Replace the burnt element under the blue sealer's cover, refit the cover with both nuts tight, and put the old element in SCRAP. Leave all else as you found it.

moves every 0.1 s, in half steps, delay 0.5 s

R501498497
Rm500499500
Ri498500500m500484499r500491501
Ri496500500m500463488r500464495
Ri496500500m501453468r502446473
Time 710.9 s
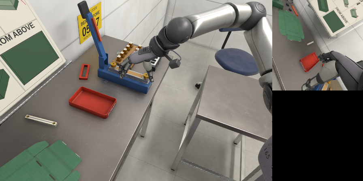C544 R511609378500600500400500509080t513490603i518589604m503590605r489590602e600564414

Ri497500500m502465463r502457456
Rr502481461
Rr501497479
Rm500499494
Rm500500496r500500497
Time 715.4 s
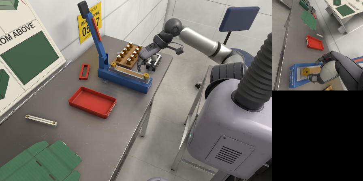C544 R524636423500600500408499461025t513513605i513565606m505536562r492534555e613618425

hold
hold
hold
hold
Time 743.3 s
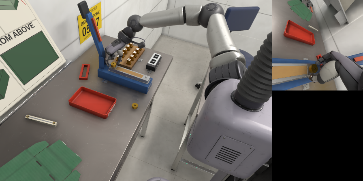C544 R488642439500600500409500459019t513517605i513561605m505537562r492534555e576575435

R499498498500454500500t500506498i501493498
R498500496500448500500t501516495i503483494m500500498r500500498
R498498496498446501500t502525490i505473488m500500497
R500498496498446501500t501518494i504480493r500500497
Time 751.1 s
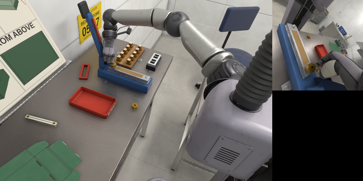C544 R485642437499600499502499400000t508546598i514545604m506538552r491536546e547583428

R512476507t505472506i499517501m499499508r500499506
R512488507502530499500t505475505i499518501r500499505
R506494504502568499500t503485502i499509500m500500502e572488529
R501498502500604500500t501495500i500502500m500500502
R502496499500624500500t499500500m500500501
R501496497498632501500t500501500
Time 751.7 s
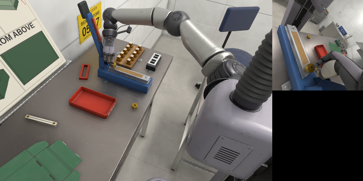C544 R486640437499600500502500400000t508539600i514548604m506536556r492535550e547582428

R500496496499634503500i500499500
R500496496497606504500t500501500
R503496496497568504500
R504508498
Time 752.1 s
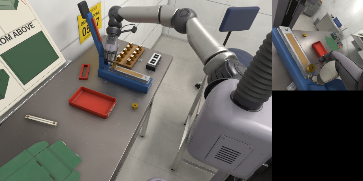C544 R487639439500600501476501403023t513515605i513564605m505536562r492534555e555580431

R502522499
R500526500
hold
hold
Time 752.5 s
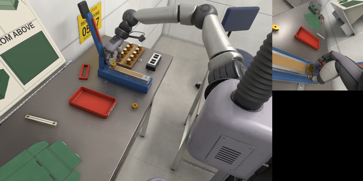C544 R487639439500600501417501445021t513516605i513563605m505536562r492534555e575576434

hold
hold
Rt500502500i500499500
Rt500505500i500495500
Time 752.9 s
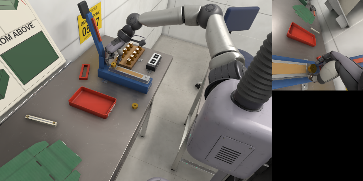C544 R488642439500600500412500452021t513516605i513563605m505536562r492534555e575577435

R501498497
Rt500505500i500495500
Rt500504500i500495500
Rt500504500i500495500
Rt500501500i500498500
Rt501512496i501488496m500500499r500500499
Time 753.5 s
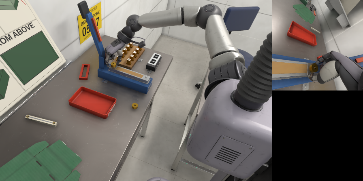C544 R488642439500600500412500452019t513518605i513562605m505536562r492534555e575577435

Rt502523492i503478492m500500497r500500497
Rt504530487i505472487
Rt503528488m500500497
Rt504531486i506470485m500500497r500500498
Rr500500498
R500498496500488500500m500500497r500500498
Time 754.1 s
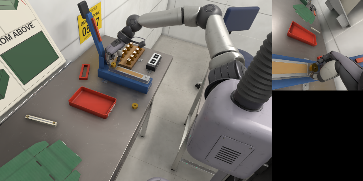C544 R488642439500600500412500452010t513523604i513555605m505536562r492534555e575577435

R500498496500472500500r500500498
R499498494500458500500m500500497r500500498
R501498493500450500500
R501496493500446500500m500501498r500501498
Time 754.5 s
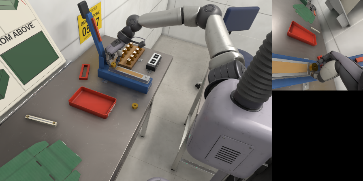C544 R488643439500600500412500452008t512525604i513554605m505536558r492534552e575577435

R503496492500444500500
R503498492500444500500
R504498489500444500500
R505498488499442498500t498530486r500501499
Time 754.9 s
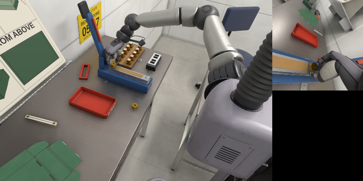C544 R487643439500600500419500441008t513525604i513554605m505536555r492534549e573578435

R505496488499442498500
R506498490499442498500
R506496490500444500500
R504496494500456500500
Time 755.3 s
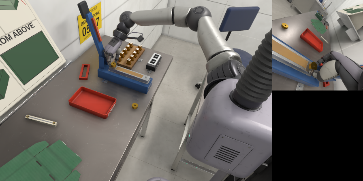C544 R487643440499600500439500421008t518525604i513554605m505537553r492535548e567579434

R505496496500472500500
R503496496
hold
Rt509529487
